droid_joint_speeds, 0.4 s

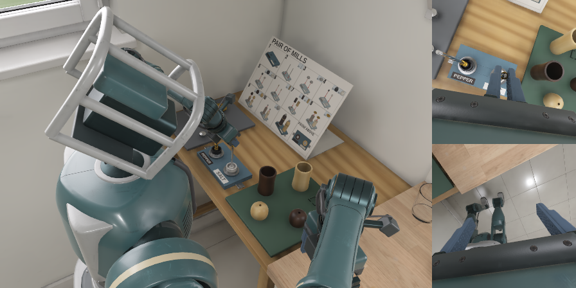R joints -15 130 36 122 -49 82 -133, 333 -250 325, 0 0 -100, 0 -100 0, 110. L joints 87 83 -96 142 -131 80 84, 383 328 153, 51 19 -84, 34 -94 -1, 11. Torso joints 449. Base. Camera 15 -558 977, 25 71 -66, 95 -32 2

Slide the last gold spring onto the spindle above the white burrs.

[0.00, 0.00, 0.00, 0.00, 0.00, 0.00, 0.00, 0.00, -0.48, -0.17, -0.26, -0.21, -0.67, -0.31, 0.33, 1.00, 0.000, 0.000, 0.000, 0.000]
